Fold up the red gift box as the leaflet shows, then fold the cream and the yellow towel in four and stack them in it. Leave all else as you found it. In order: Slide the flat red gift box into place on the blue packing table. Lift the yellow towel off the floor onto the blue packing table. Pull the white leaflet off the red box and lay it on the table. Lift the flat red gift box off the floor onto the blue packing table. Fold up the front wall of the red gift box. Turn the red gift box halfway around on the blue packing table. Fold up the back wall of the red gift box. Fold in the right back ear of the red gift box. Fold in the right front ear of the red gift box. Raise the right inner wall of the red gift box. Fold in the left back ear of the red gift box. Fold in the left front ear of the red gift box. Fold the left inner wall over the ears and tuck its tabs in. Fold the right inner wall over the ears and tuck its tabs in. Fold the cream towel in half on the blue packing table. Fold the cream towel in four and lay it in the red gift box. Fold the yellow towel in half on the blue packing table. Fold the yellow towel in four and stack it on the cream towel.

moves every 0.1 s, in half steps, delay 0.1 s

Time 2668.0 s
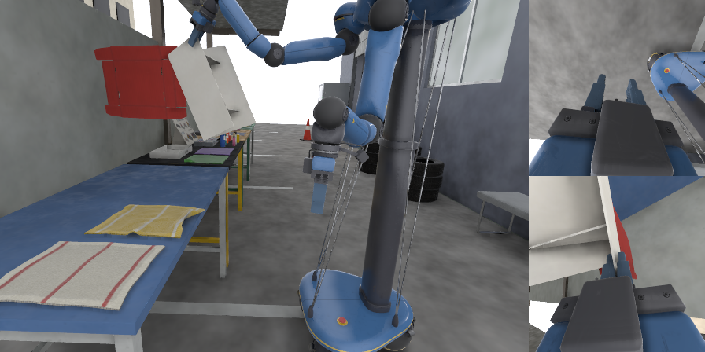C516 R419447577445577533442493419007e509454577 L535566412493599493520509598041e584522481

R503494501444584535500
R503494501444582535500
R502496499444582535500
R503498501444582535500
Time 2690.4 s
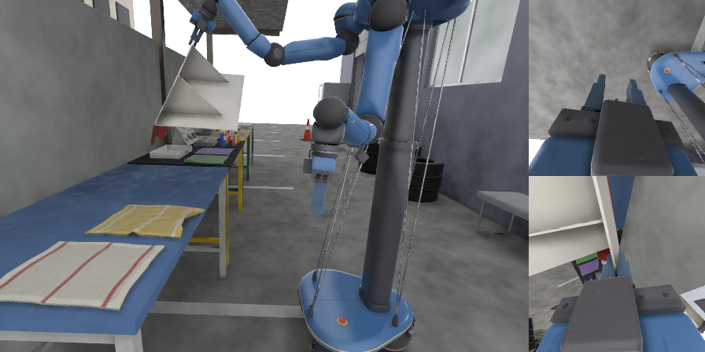C516 R419447577446577534417446489007e509454577 L535566412493599493520509598041e584522481

R502496499492510505500
R502496499535448478500
R503496501556420465500
R503496501555418467500
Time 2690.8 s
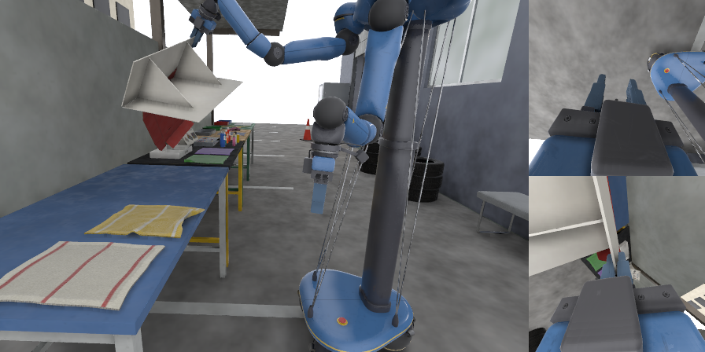C516 R419447577447577534416446491007e508453577 L535566412493599493520509598041e584522481

R503498501555418467500
R503498501557418466500
R502496499559418465500
R502496499549430469500
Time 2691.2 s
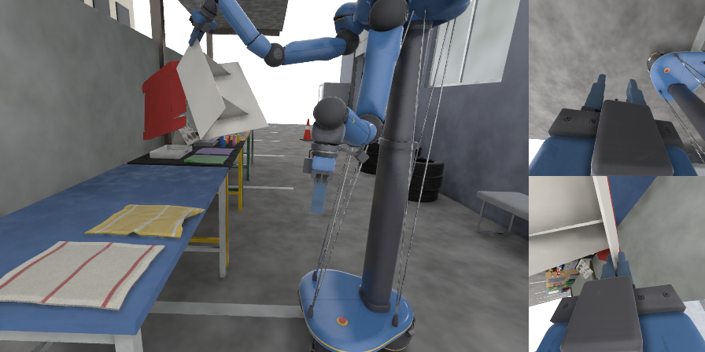C516 R419447577445577534441493420007e509454577 L535566412493599493520509598041e584522481

R503496501508490495500
R503496501463552524500
R503498498443580536500
R503496501443582534500
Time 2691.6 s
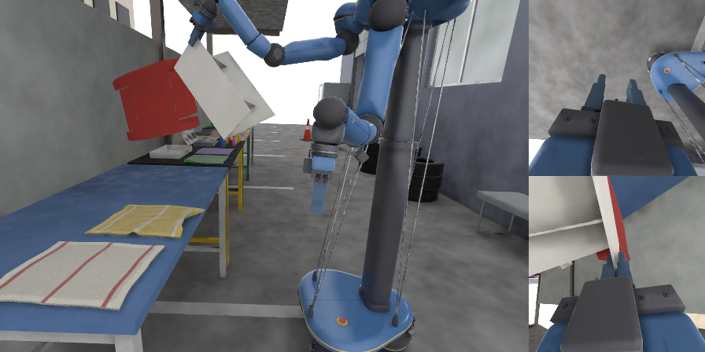C516 R419447577445577533437487424007e509454577 L535566412493599493520509598041e584522481

R502496499445582533500
R502496499443582534500
R503496501443582536500
R503496501451570531500
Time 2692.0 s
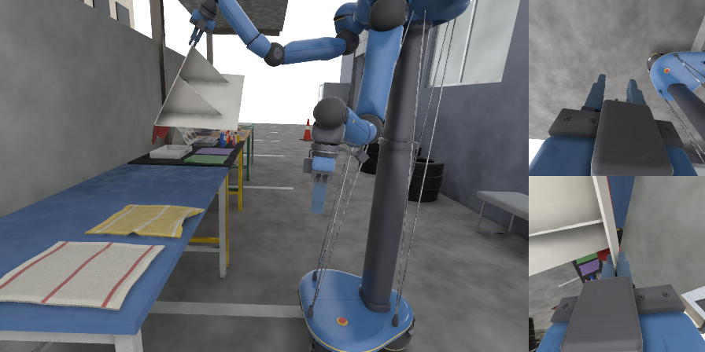C516 R419447577446577534416446490007e508453577 L535566412493599493520509598041e584522481

R503498501492510505500
R503498501535448478500
R503498501557420466500
R502494499557418466500
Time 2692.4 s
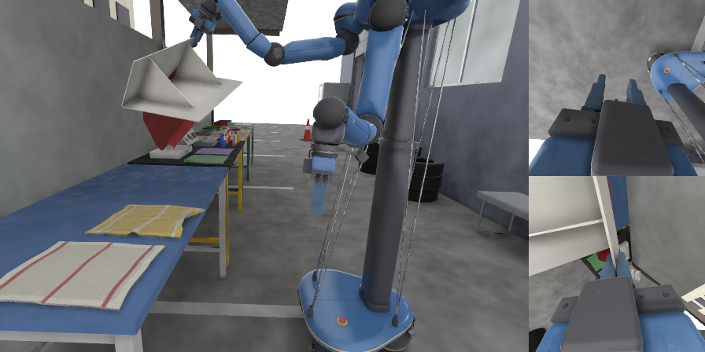C516 R419447577447577534415450482007e508453577 L535566412493599493520509598041e584522481

R502496499557418466500
R503496501557418466500
R503498501557418464500
R502496499549430469500
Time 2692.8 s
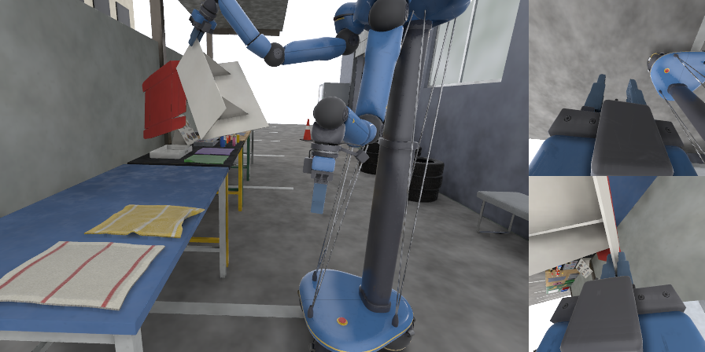C516 R419447577445577534441494420007e509454577 L535566412493599493520509598041e584522481

R503496501508488495500
R503498501463552524500
R502498499443582536500
R502496499444582535500
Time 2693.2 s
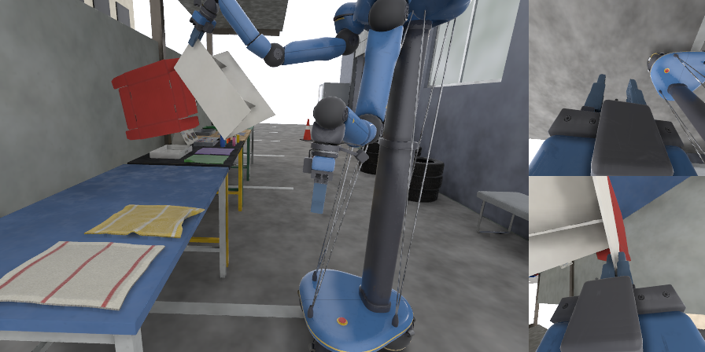C516 R419447577445577533437487424007e509454577 L535566412493599493520509598041e584522481

R502496499445582533500
R503496501443582534500
R503496501443582536500
R503496501451570531500
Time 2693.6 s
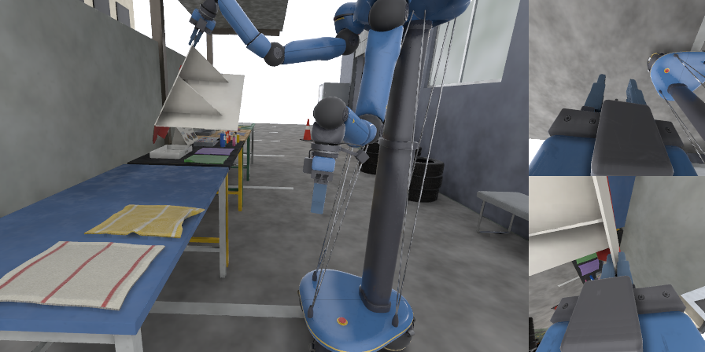C516 R419447577446577534416446490007e508453577 L535566412493599493520509598041e584522481

R503496501492510505500
R503496501537448479500
R503498501557420466500
R502496499555418467500
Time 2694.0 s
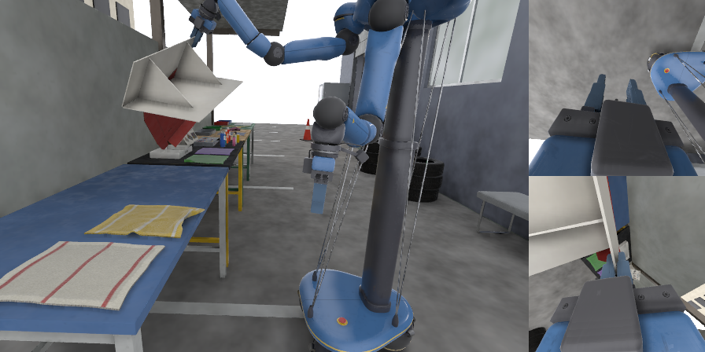C516 R419447577447577535415450481007e508453577 L535566412493599493520509598041e584522481

R502496499552418467500
R503496501556418465500
R503496501557418466500
R502498499550430471500
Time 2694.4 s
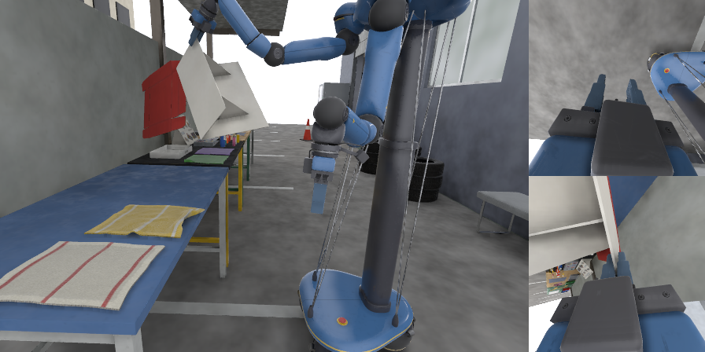C516 R419446577446577534441493420007e509454577 L535566412493599493520509598041e584522481

R502498499508488495500
R502496499463552524500
R503496501443582536500
R503496501445584533500
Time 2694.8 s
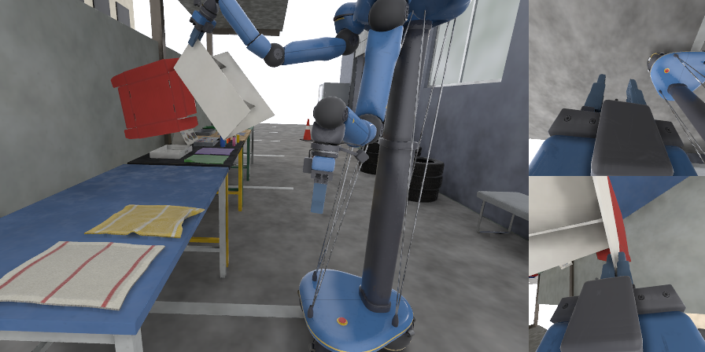C516 R419447577445577532443493418007e509454577 L535566412493599493520509598041e584522481

R503496501445582533500
R503496501444580535500
R503498501443580536500
R502496499449570532500
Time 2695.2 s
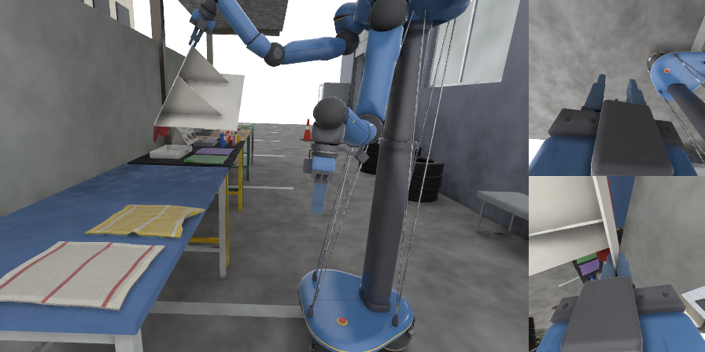C516 R419447577446577534416450480007e508453577 L535566412493599493520509598041e584522481

R502496499492510505500
R503496501537446479500
R503498501557418466500
R503496501557418466500
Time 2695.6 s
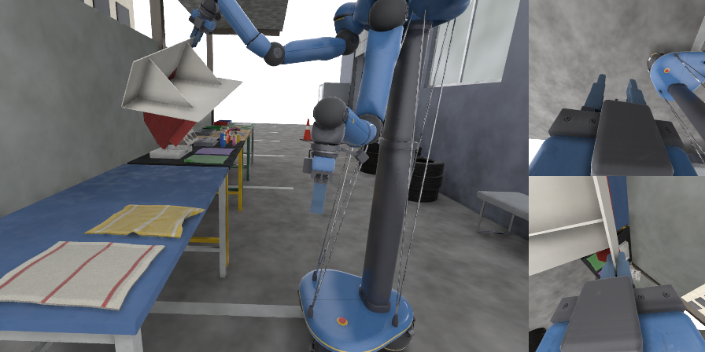C516 R419447577446577534416449481007e508453577 L535566412493599493520509598041e584522481

R503496501557418466500
R502496499553424469500
R502498499532454480500
R502496499510486494500
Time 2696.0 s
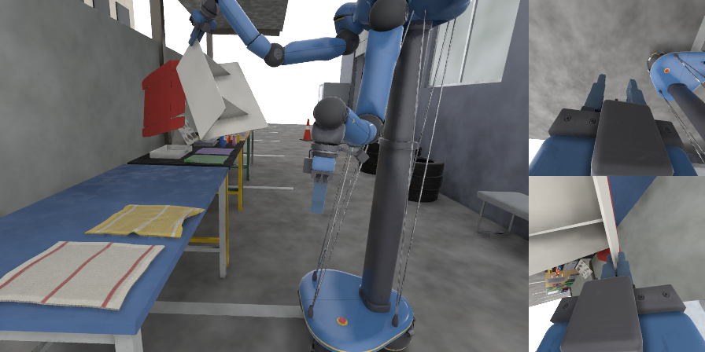C516 R419447577445577534437489423007e509454577 L535566412493599493520509598041e584522481

R503496501
hold
hold
R503496501475536516500
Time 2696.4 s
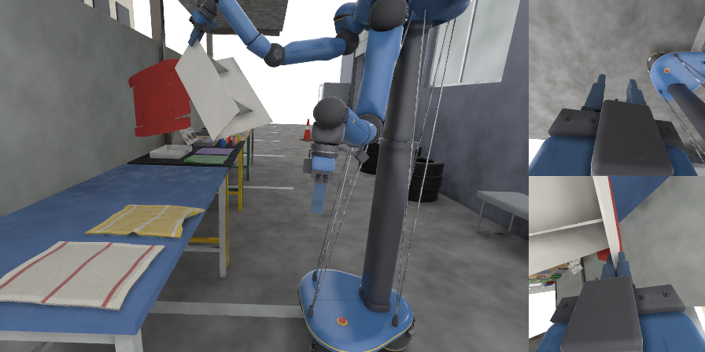C516 R419447577445577533439491421007e509454577 L535566412493599493520509598041e584522481

R503496501451572531500
R502496499441586535500
R502496499443582534500
R502496499443582536500
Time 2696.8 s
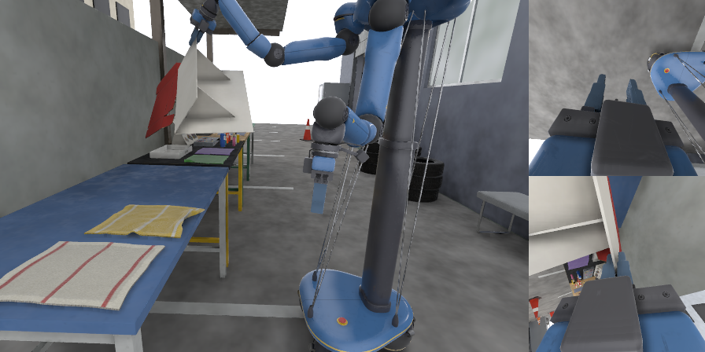C516 R419446577446577534416454471007e508453577 L535566412493599493520509598041e584522481

R503498501449570532500
R503496501492510505500
R503498501537446479500
R503498501557418466500
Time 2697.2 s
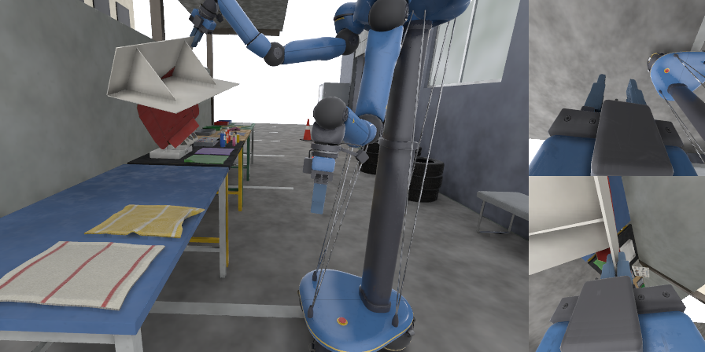C516 R419447577447577534418443501007e508453577 L535566412493599493520509598041e584522481

R503496501557418466500
R502496499557420466500
R502496499557418466500
R502496499557418464500
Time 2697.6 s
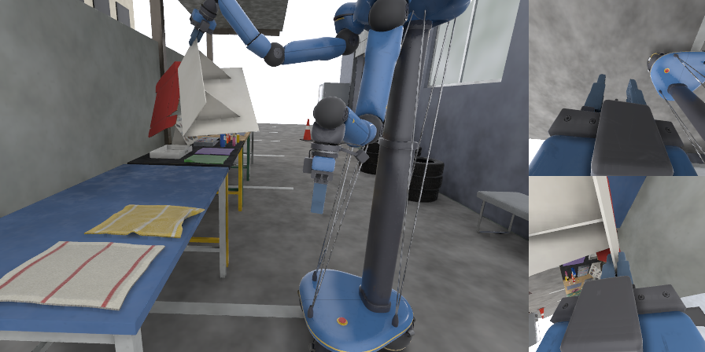C516 R419447577446577534430481432007e509454577 L535566412493599493520509598041e584522481

R503496501549428469500
R503496501507488496500
R503498501463552524500
R502498499444582535500
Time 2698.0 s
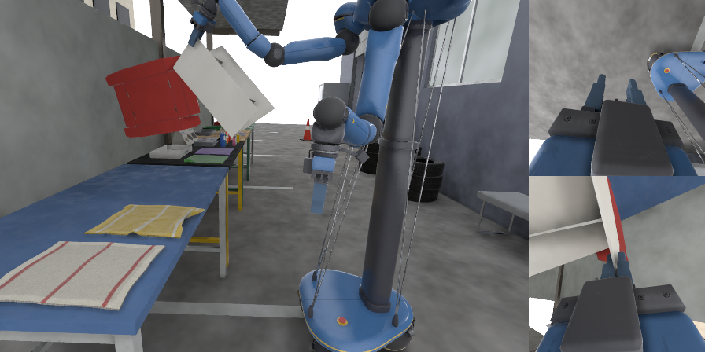C516 R419447577445577533450501414007e509454577 L535566412493599493520509598041e584522481

R503496501443584534500
R503496498443582534500
R503496501444582535500
R503496501444582535500
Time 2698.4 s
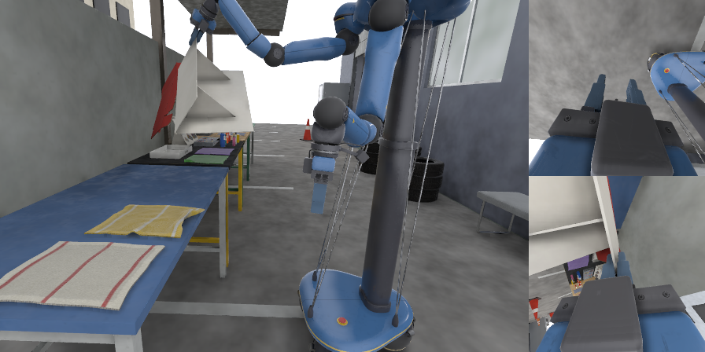C516 R419447577446577534416454470007e509454577 L535566412493599493520509598041e584522481

R503496501451570531500
R502496499490510506500
R503498501535448478500
R503498501557420466500
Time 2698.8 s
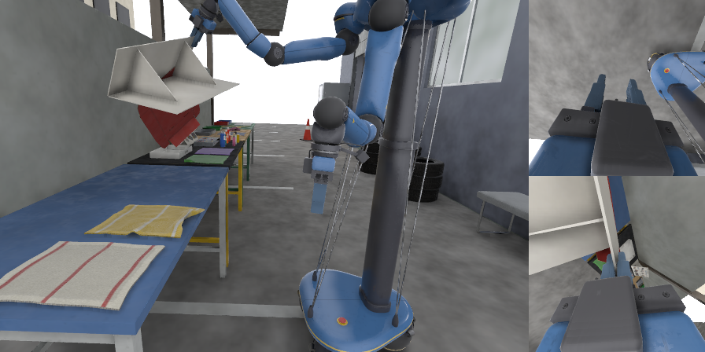C516 R419447577446577534418443501007e508453577 L535566412493599493520509598041e584522481

R500496500556418469500
R502496499555418467500
R503496501557416464500
R503496501557418464500
